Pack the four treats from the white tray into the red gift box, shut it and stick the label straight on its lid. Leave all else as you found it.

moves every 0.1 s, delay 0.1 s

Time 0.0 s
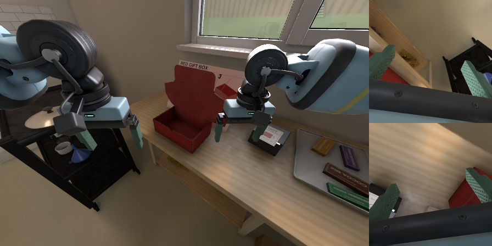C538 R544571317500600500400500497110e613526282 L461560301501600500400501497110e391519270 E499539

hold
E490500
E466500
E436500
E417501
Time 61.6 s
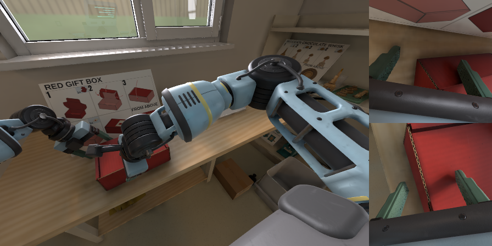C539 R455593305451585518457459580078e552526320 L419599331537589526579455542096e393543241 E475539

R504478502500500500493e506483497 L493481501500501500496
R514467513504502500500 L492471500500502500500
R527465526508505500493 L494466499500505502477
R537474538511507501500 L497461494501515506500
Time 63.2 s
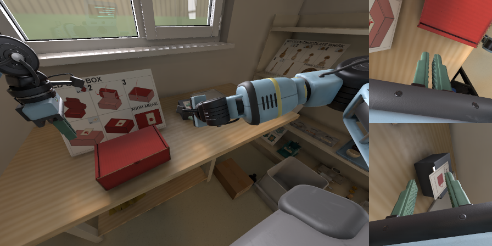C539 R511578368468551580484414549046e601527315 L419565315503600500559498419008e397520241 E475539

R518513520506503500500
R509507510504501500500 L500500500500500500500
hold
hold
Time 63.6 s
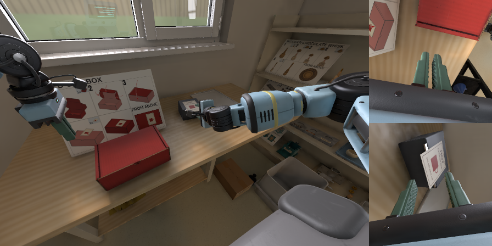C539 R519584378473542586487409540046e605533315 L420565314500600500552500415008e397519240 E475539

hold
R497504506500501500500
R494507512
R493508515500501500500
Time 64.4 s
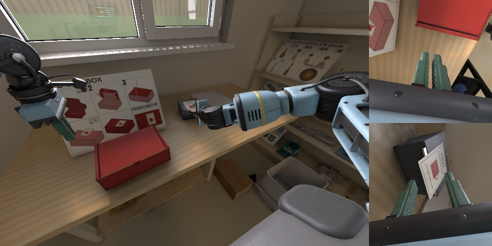C539 R516587386474542587488409540046e599534317 L420565314500600500552500415008e397519240 E475539

R499500502
hold
R500500500500500500460
R500500500500500500460
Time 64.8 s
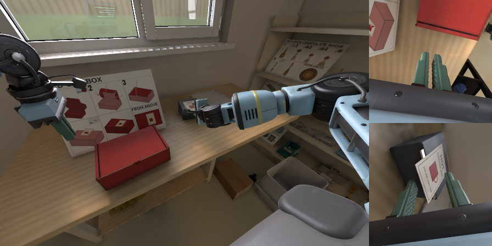C539 R516588388474542587488409540046e598534318 L420565314500600500552500415008e397519240 E475539

R500500500500500500460
R500500500500500500471
hold
hold
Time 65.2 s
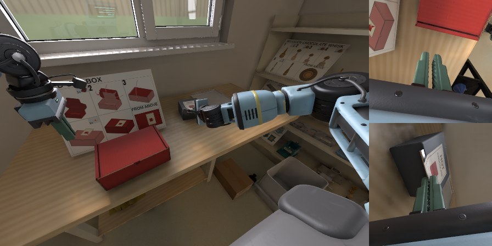C539 R516587388474542587488409540000e598534318 L420565314500600500552500415008e397519240 E475539

R501503499499500500500
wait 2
R500496501
R499488503
R499477503
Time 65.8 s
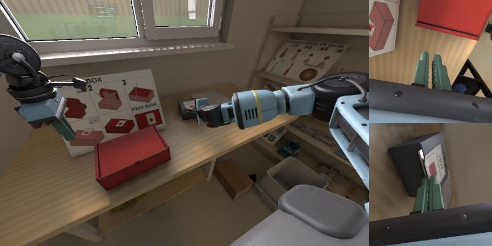C539 R516587388474542587488409540000e598534318 L420565314500600500552500415008e397519240 E475539

R500472501
R500469494e505483495
R498466488e506481494
R489471479500498500500e501484496
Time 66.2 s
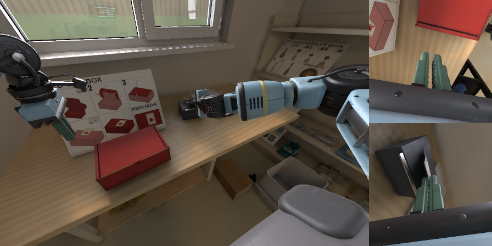C539 R515575388474542587488409541000e600529316 L420565314500600500552500415008e397519240 E475539

R478478470500496500500e494486499
R469487463500495500500e488488502
R463492459500494500500e481492505
R462496458500494500500e477492506
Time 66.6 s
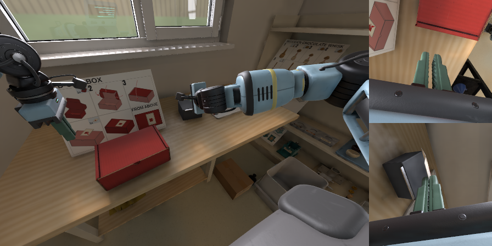C539 R507566375470542585486409540000e598522316 L420565314500600500552500415008e397519240 E475539

R462496457500493500500e473490505
R462496457500493500500e470491505
R462496458500494500500e467493505
R461496458500494500500e465492504
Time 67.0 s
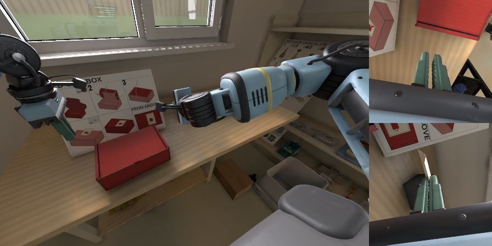C539 R491564356461542582482409538000e586519318 L420565314500600500552500415008e397519240 E475539

R462497458500494500500e463492502
R464498459500495500500e460492500
R467501462500496500500e460496499
R469504464e459499498
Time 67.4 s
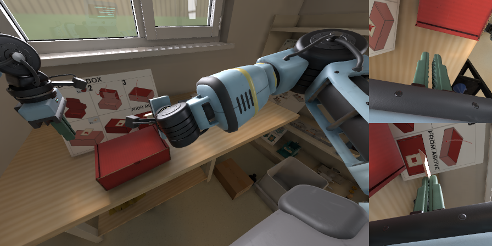C539 R475562338455542579479409536000e570515319 L420565314500600500552500415008e397519240 E475539

R472506468499499500500e460501496
R477505475e467500495
R484505482
R492503490
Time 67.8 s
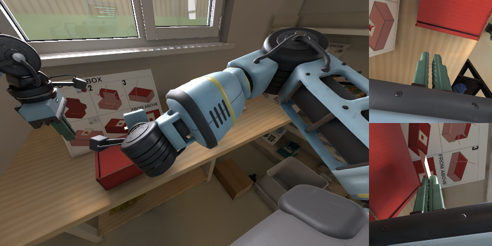C539 R463564324453543577478410537000e553515317 L420565314500600500552500415008e397519241 E475539

R498501497
R500500500
hold
R500501500 L501501501
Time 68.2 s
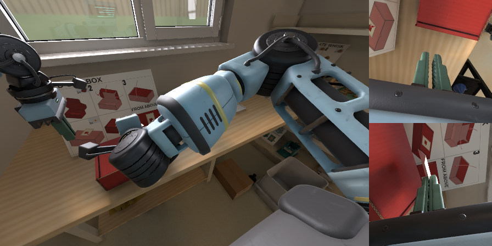C539 R461565321453543577478410536000e549515316 L420565314500600500552500415008e397519240 E475539

R501508499 L509503505
R502515498 L520505511
R502520497 L532508518
R503521495 L540510522
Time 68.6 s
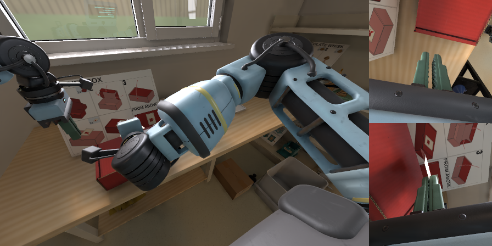C539 R462569321453543577478410537000e549518317 L424566316500600500552500415008e400520243 E475539

R504522494 L543511523
R504521493 L543511523
R503519494e494509501 L541515522
R502516496e494507500 L536520519
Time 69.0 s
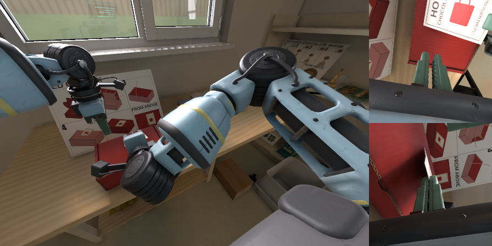C539 R463578318453543577478410536000e546523318 L442571326500600500552500415008e414522255 E475539

R502513497 L526528513
R501511498 L516532507
R500507498 L508528503
L503521501
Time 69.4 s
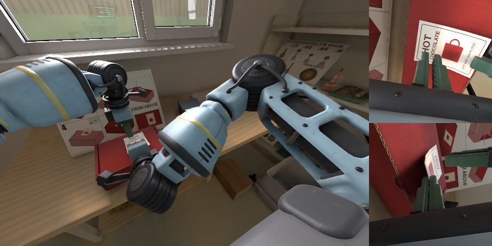C539 R464584317453543577478410536000e544527318 L454582332500600499552500415008e424529261 E475539

R500500500 L501515500
L501511499
L500510499
hold
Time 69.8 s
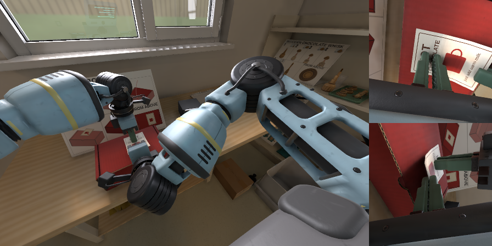C539 R464585317453543577478410536000e544527318 L455588333500600500552500415007e424532262 E475539

hold
R500498500500500501512 L500508499
R501496499 L500507499
R504496494
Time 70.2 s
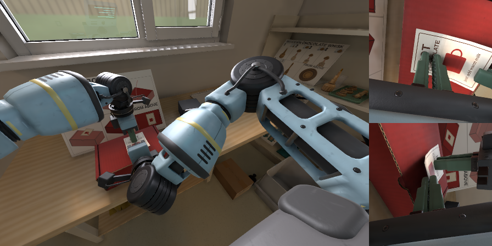C539 R464584317453542577478409536007e544527318 L455588333500600501552500415007e423532262 E475539

R507498488
R508499487
R508499489500500500507
R512496497
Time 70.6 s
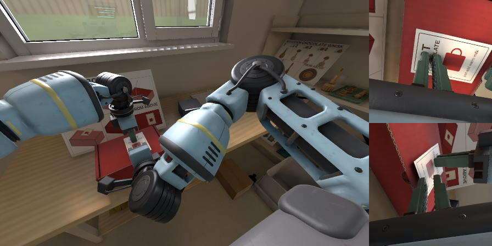C539 R466583313453542577478409536012e544527318 L455588333500600501552501415008e423532262 E475539

R517493507500500500513 L501505499499500500513
R524491516e533487506 L502497496
R528489523500500500513e542486505 L505490492499500500522
R529487531e550487503 L511488482
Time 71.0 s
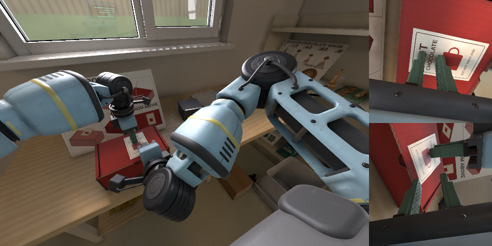C539 R474580315452542577478409536032e552524319 L455587332500600500552500415021e423531262 E475539

R528486537500500500514e554489500 L516493472500500500503e485487491
R526486540e554491497 L514502475
R526486542500500500513e554494494 L510509483
R526488542e552504493 L505512491
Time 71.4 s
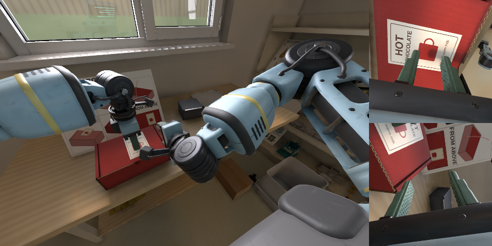C539 R486574330452542577478409536060e574519320 L461585323500600501552501415036e418527259 E475539

R526487542500500499512e550511492 L502511497
R525487540e545515491 L501507499
R524488538500500500505e539514490 L501504499
R519492530 L500496500
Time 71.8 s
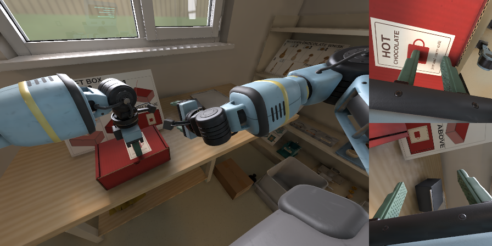C539 R496568348453542577478409536085e596522317 L462588321500600501553501415036e417528258 E475539

R513493520 L499486499499500500506
R506496509 L490475496
L480471492500500499511
R499500500 L467475488
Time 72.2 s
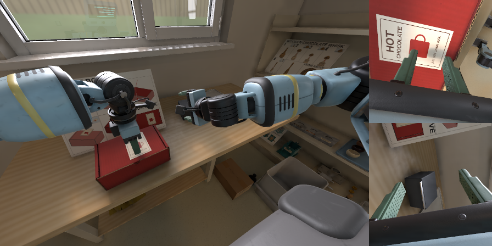C539 R502565358452542577478409536090e604524313 L461582320499600500553501415042e416525257 E475539

L458480485499500500511
L454482484
L455482484500500500511
L455482483
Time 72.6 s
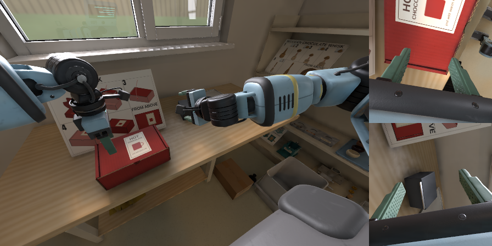C539 R502565358452542577478409536090e604525314 L444572314500600500553500415064e404521247 E475539

L455482483499500500510e478491474
L457483485
L460485486499500500504
L469489489
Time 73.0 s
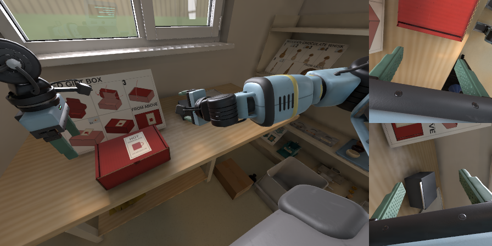C539 R502565358452542577478409536090e604525314 L424565306500600500552500415086e394518236 E475539

L479492492500500501500
L490496496
hold
hold
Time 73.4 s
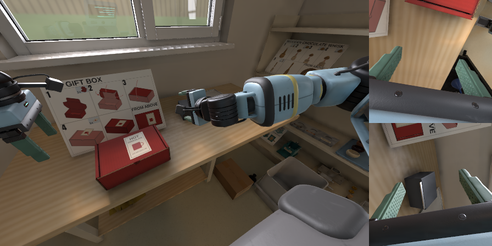C539 R502565358452542577478409536090e604525314 L415561303500600500552500415090e390518230 E475539

hold
hold
hold
hold
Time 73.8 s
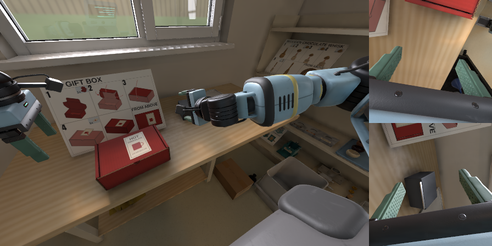C539 R502565358452542577478409536090e604525314 L415561302500600500552500415090e390518230 E475539

hold
hold
hold
hold
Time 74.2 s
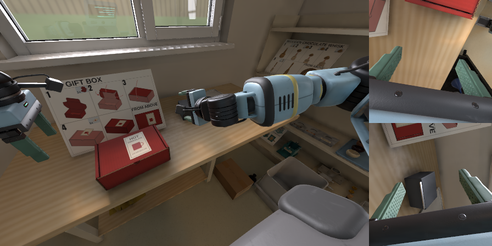C539 R502565358452542577478409536090e604525314 L415561302500600500552500415090e390518230 E475539

done
